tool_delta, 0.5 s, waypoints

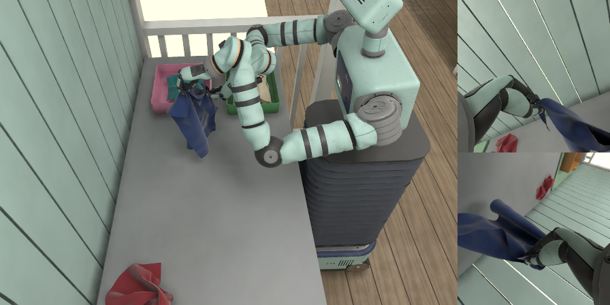R -78 795 934, -82 44 37, -33 17 -93, 0, tips 12 34 106, 17 43 106, 2 42 106. L -143 689 832, -34 92 19, 92 29 27, 0, tips 12 -31 105, 18 -42 105, 3 -40 107. Base. Camera 1067, -1 76 65, 100 2 0

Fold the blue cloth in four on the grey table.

R476465491484532490500t502517494i499489495m501495497 L486514507494507505500t501485494i500509497m501506497 B500500500
